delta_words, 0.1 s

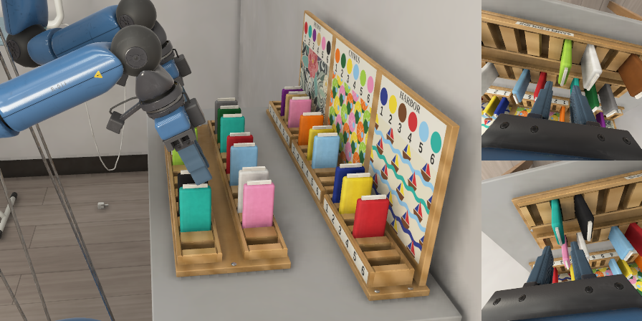R -56 428 834, 41 91 7, -16 0 99, 33. L -98 428 1090, 42 91 7, -17 0 99, 33. Base. Camera 1412, 1 44 90, 100 -3 0

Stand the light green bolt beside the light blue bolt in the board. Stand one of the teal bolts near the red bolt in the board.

R down 2 L down 2 B500500500
